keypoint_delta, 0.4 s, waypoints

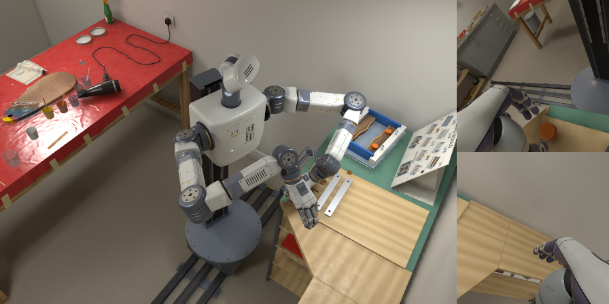R 263 1136 758, 0 100 0, 61 0 -80, 96, tips 15 -12 123, 21 106 124, 4 106 125, -13 107 122, -28 104 102. L 305 1392 1013, 0 100 0, 99 -1 16, 42, tips 15 -18 125, 24 -76 126, 6 -76 125, -10 -40 66, -22 -40 59. Base. Camera 2296, 1 74 67, 100 -1 0

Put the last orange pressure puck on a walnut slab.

R500500500 L499538503494501498503500500t500500500i500500499m500499500r500500500l500500500 B500500500
